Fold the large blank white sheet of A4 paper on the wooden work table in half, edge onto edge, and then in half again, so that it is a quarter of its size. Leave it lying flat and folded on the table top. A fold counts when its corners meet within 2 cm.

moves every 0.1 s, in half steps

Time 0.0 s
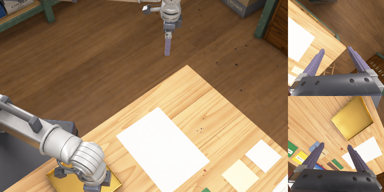C557 R464745325500600500510500600080e442682337 L518745465500600500510500600080e493682467

R498498501 L498498501
R506498505499508496500 L494498499497500499500
R518498512499522491500 L485498496490498500500
R533496524498540482500 L472496490483494500500
R549494532498558475500 L461494488476492500496
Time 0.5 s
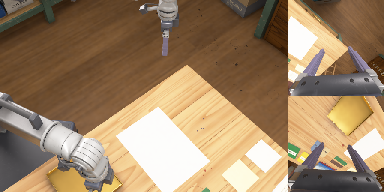C557 R468745327505600499523500597080e442682339 L516744464500600494508506600080e491682469

R556490539501570470500 L455490484472492497500
R560486542505574468500 L454486483469492497500
R556482544509572467500 L455482480470492499500
R556480544514572467500 L455480480470490499500
R553478546520570465500 L457478483470490499500
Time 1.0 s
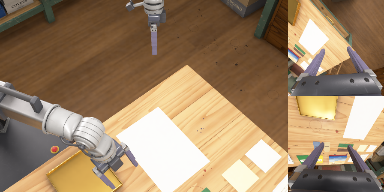C557 R481742337528596493571484568080e441682351 L506742459503596471501529596076e479682478

R553474546523570463500 L459476482469490497495
R550470548527568462500 L459472482469492497500
R548468550533568463500 L459468482469490497500
R546464551536566464500 L460464481469490497500
R544462550540564463500 L462462483471490496500
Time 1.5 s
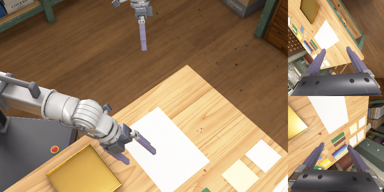C557 R495735350554584491584447507080e438682361 L495734454509584446494555584071e465682486

R540458552545560462500 L463460484471490496500
R538456552547558463500 L463458484471490496495
R534454554550556464500 L464454486469490497500
R532452554555554463500 L465452488469490497500
R529450553559552465500 L466450489471490496500
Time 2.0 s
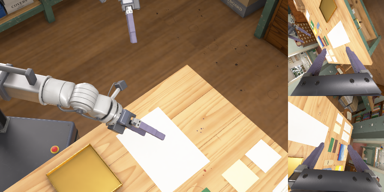C557 R504724362573568493555435447080e434682372 L487724451517568428490574567066e452682493

R526448552563548465500 L464448490471490496500
R522446553566544465500 L466446492471490496500
R519442553567542464500 L465444495471490496495
R514440553568540466500 L466442496469490494500
R512440553571536466500 L466440496469490494494
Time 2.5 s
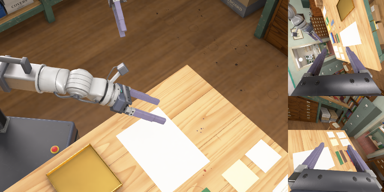C557 R509712375588547495512468406080e430682381 L478712449526547416488588546061e438682498

R507446546565528471500 L470446499473490496500
R505456535555522477500 L477456501479492497500
R502470521536512485500 L486472500486496497500
R501484509517506493500
L497494499
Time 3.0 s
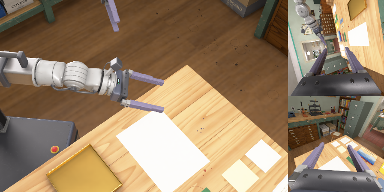C557 R510704381593536497497500400080e427682386 L474704449531536412488593534060e430682500

hold
hold
L500498500
hold
R497498499
hold
L499498498
hold
R500498500500500500500
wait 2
R499502498 L500504500
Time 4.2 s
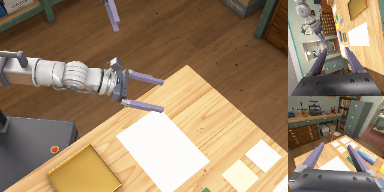C557 R510704381593536497497500400080e426682386 L474704449531535412488594533060e430682500

R499510498e500512500 L500510500e497512499
R499520498e500522500 L500520500e497522499
R500528500e500530500 L500528500e497530499
R500536500e500538500 L498538501e497538499
R500546500e500544500 L498546501e497544499
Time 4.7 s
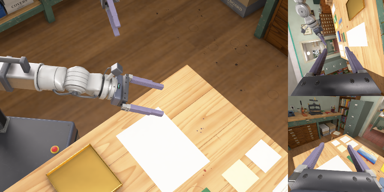C557 R510711381593536497497500400080e426687386 L474711449531536412488593534060e430687500

R498554501e500550500 L497554499e498550497
R498560501e503550501 L499560498e499550496
R500560500e503550501 L499560498e499550496
R499556498e502550499 L500556500e499550498
R499554498e500550500 L500554500e499550498
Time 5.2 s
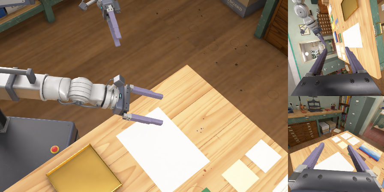C557 R510723381593537497497500400080e427700386 L474723449531537412488593535060e430700500

R499552498e500550500 L500552500e499550498
R500554500e503550501 L500554500e499550498
R500554500e500550500 L500554500e499550498
R498554501e500550500 L500556500e499550498
R498554501e500550500 L498554501e497550499
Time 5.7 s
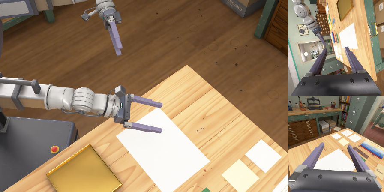C557 R510736381593537497497500400080e427712386 L474736449531537412488593535060e431712500

R500554500e500550500 L498554501e497550499
R500554500e502550499 L498554501e497550499
R500550500e500550500 L499552498e499550498
R499552498e500550500 L499552498e499550498
R499552498e500550500 L500552500e499550498
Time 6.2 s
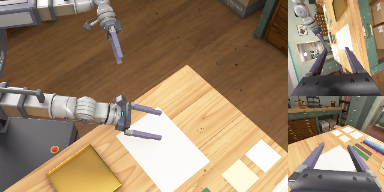C557 R510748381593537497497500400080e427725386 L474748449531537412488593535060e430725500

R499556498e500550500 L500554500e499550498
R498554501e500550500 L500554500e499550498
R500552500e500550500 L500554500e497550499
R500552500e500550500 L500554500e497550499
R500554500e500550500 L498554501e497550499
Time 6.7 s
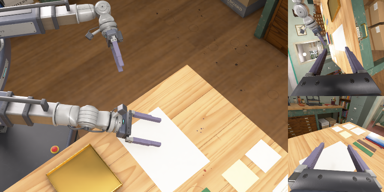C557 R510762381593537497497500400080e427737386 L474762449531537412488593535060e431737500

R500554500e500550500 L497554499e497550499
R498552501e500550500 L499552498e497550499
R498554501e500550500 L500554500e499550498
R499554498e500550500 L500554500e499550498
R500552500e502550499 L500552500e497550499
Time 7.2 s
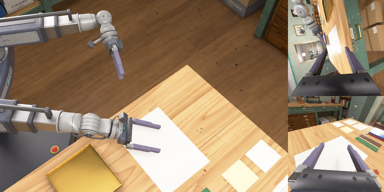C557 R510773381593537497497500400080e427750386 L474773449531537412488593535060e430750500

R500548500e500550500 L500548500e497550499
R500542500e497550499 L500542500e497550502
R499532498e497540499 L498532501e497540502
R499522498e497526499 L498522501e497526499
Re500512500 L499510498e497512499
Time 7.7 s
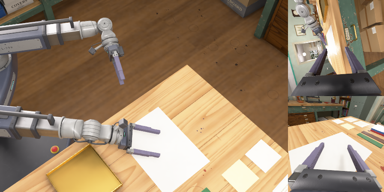C557 R510783381593536497497500400080e426760386 L474783449531535412488593533060e430760500

Le499504498
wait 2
R500500500
hold
L498500501
R498502501 L498502501
L500504500
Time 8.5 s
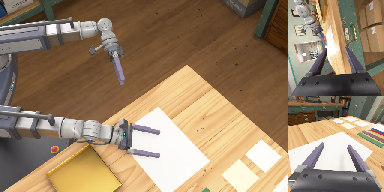C557 R510783381593536497497500400080e427761386 L474783449531536412488593534060e430761500

R500504500 L500504500
R500504500 L500504500
R499506498 L500506500
R499506498 L500506500
R500506500e500508500 L500506500e497508499
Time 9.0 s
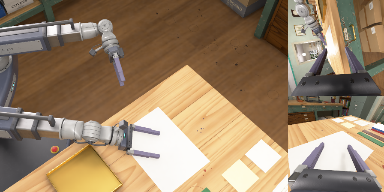C557 R510785381593536497497500400080e426762386 L474785449531536412488593534060e430762500

R500508500e500510500 L500508500e497510499
R498510501e498514501 L500510500e497514499
R500510500e500512500 L498510501e497512499
R500510500e500512500 L497510499e497512499
R500510500e500512500 L499510498e497512499
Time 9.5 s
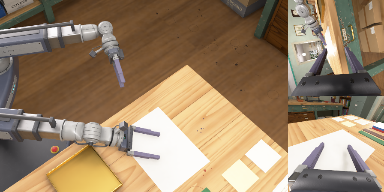C557 R510788381593536497497500400080e427765386 L474788449531535412488593533060e430765500

R497510499e500512500 L500510500e499512498
R499508498e500512500 L500510500e499512498
R500508500e500512500 L500510500e497512499
R500510500e500512500 L500510500e497512499
R500510500e500512500 L500508500e497512499
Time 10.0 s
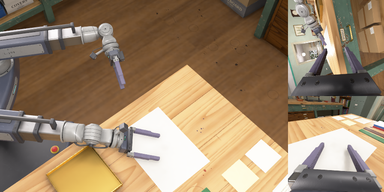C557 R510790381593536497497500400080e426768386 L474790449531536412488593534060e430768500

R500508500e500510500 L498508501e497510499
R500508500e500510500 L500508500e497510499
R498506501e500510500 L500508500e497510499
R498506501e500508500 L499506498e497508499
R500504500e500506500 L497504499e497506499
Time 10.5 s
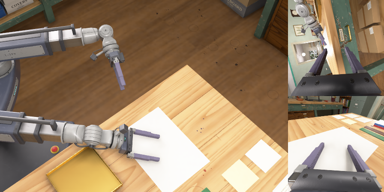C557 R510793381593536497497500400080e426770386 L474793449531536412488593534060e430770500

R499504498e500506500 L500504500e497506499
R500498500 L500498500
R500498500
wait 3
R500500500
R500502500499500503500
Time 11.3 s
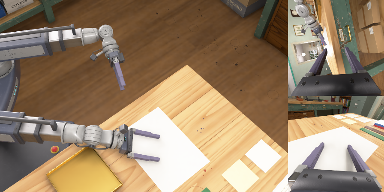C557 R510793381593536497497500400080e426770386 L474793449531536412488593534060e430770500

R500504507499494503500
R504504517501486502500
R506504530501476502500
R511504541499468503500
R511504548499462503500
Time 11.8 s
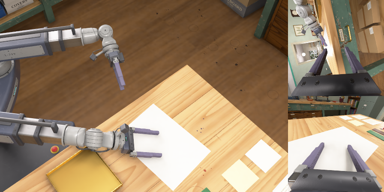C557 R510793386593536509509500400080e428770384 L474792449531536412488593534060e430770500

R512504550501458502500
R512504550501458502500
R513504551499458503500
R512504553498460501500
R512504553499460503500
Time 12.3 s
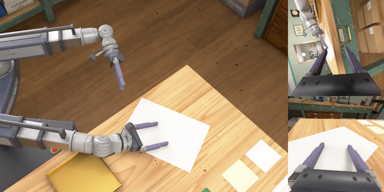C557 R513793398584536540543500410080e435770378 L474792449531536412488593534060e430770500

R512504550501460502500
R512502550498460501500
R512502550498460501500
R510502551498458501500
R511502548499460503500
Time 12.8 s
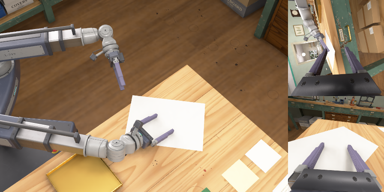C557 R516793409567536565569500428080e448770374 L474793449531536412488593534060e430770500

R511502548498460501500
R510502551498460501500
R510502551498460501500
R512502550498460501500
R511502548498462501500
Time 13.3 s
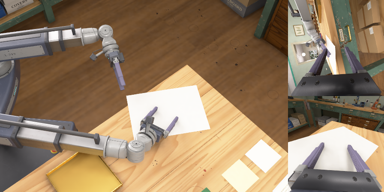C557 R518793420544536582588500453080e464770373 L474793449531536412488593534060e430770500

R510502539498468501500
R505502528498478501500
R502502518498488501500
R501502509
hold
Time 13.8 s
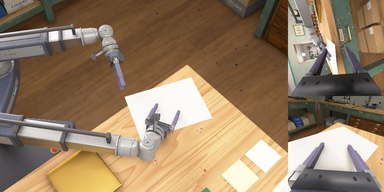C557 R519793425533536587594500465080e474770374 L474793449531536412488593534060e430770500

hold
R499488503506500498500 L511498480
R503472501513500494500 L522498458
R513454487520508491500 L531498435
R524444472522518490500 L531498428500502500480
R532446459522526490500 L523498438
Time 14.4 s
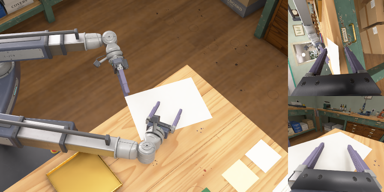C557 R521787423537527589592500462080e472770371 L479793441531536412488593534060e435770492

R540452451520530491500 L514498457500500500460
R543462446514534493500 L505498479500500500460
R547472444510536493500 L502498492500500500460
R547478441505538494500 L500498500500500500461
R547482441505538494500
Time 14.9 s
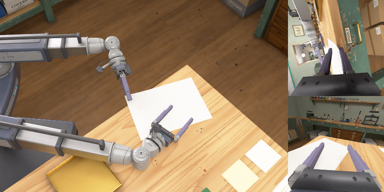C557 R532778410563512577577500436080e468770367 L481793433530536412488593534020e438770487

R546484440505538497500
R549488440505538497500
R549490440502538496500
R549492440501538497500
R547492441501538497500
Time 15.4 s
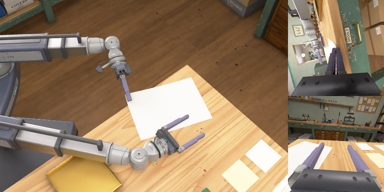C557 R544775395584508554554500416080e467770367 L481793433530536412488593534001e438770487

R546494442502538499500
R540496451502532499500
R529496464500524500500
R515496480499514498500
hold
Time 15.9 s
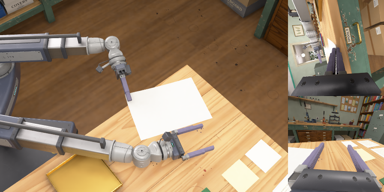C557 R553775385594507533533500406080e469770369 L481793433530536412488593534001e438770487

hold
hold
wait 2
R499498503
hold
hold
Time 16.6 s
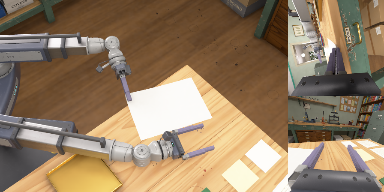C557 R553775385594507532532500405080e469770370 L481793433530536412488593534001e438770487

hold
L499490498495500506500
L500484500488498515500
L500478500482498524500
L501476502480498531500
L501474502478498535500
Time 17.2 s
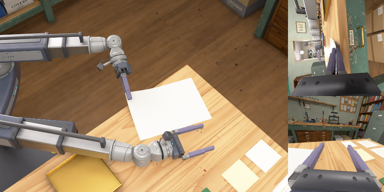C557 R553775385594507532532500405080e469770370 L482790433526531409475594524001e440770489

L503474501478496535500
L503472501478496535500
L503472501478496535500
L504474502479494536500
L506474501479492536500
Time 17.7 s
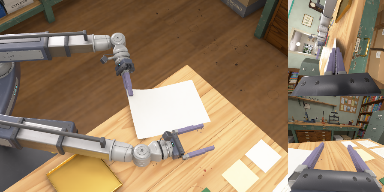C557 R553775385594507532532500405080e469770370 L483784433522521405447585507001e444770491

L508474502480492535500
L509476503480492535500
L509478503481492537500
L509480503481492537500
L509480503483492536500
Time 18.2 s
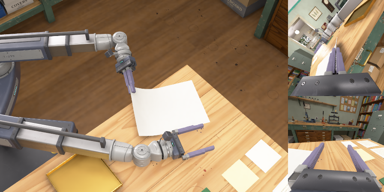C557 R553775385594507532532500405080e469770370 L485779434523513404424565491001e445770492

L512482504483492536500
L513482505483492536500
L515482504481492537500
L516484506481492537500
L516484506484492537500
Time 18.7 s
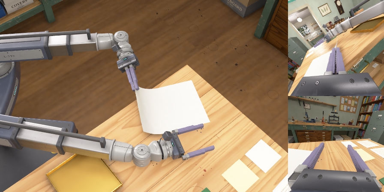C557 R553775385594507532532500405080e469770370 L488775435526507404410536478001e447770493

L520486508483492536500
L522486507483494536500
L523488509484494537500
L523492509485496539500
L526494509485496539500
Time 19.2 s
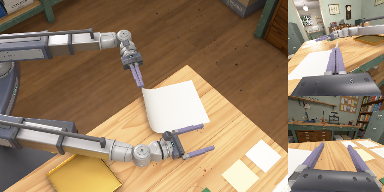C557 R553775385594507532532500405080e469770370 L493773437529504405405507471001e450770494

L526496509487498538500
L526498509488498539500
L526498509488498539500
L527498508488498539500
L527498508488498539500
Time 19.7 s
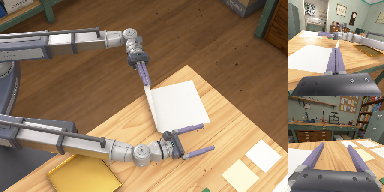C557 R553775385594507532532500405080e469770370 L500772439530503405409470470001e457770496

L528500510488498539500
L528500510488498539500
L529504511490498538500
L531506510491498540500
L534508511494496541500
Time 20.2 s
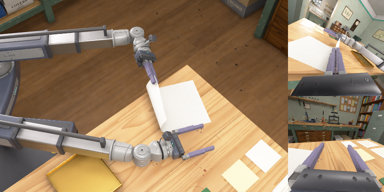C557 R553775385594507532532500405080e469770370 L508773442530505405425439473001e464770498

L537510511494494541500
L542514515494492541500
L546516517495492539500
L552520520498492540500
L559524523500490539500
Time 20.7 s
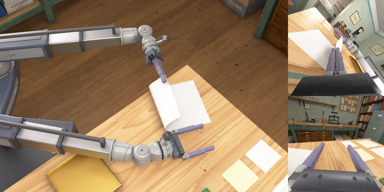C557 R553775385594507532532500405080e469770370 L518777445533511406451417473001e473770501

L568530526502490535500
L570530525506490530500
L550522517
L522508507503496508500
L501500502
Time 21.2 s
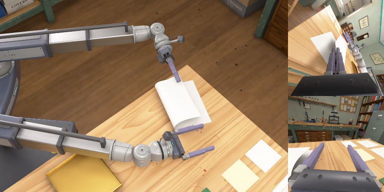C557 R553775385594507532532500405080e469770370 L532783450535520409471410469001e485770504

hold
hold
hold
hold
hold
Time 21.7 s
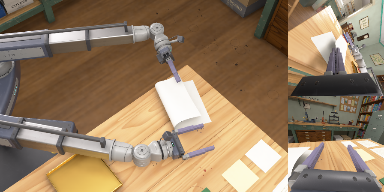C557 R553775385594507532532500405080e469770370 L531783450536520409471410468001e484770503

R495498503 L501498502
R486498522 L517506503502500503500
R475500546500502500500 L536514507504500509500
R462500572 L552520506506502513500
R453500587501504502500 L557524505507502514500
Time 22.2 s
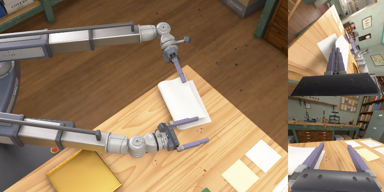C557 R548775395595508531531500405080e465770377 L539786451534525409476409466001e491770504

R448500598 L549522505507502514500
R449500600500504500500 L537516504505502511500
R448500598500504500500 L518508502
R448500598500504500500 L507502500501500502500
R446500599
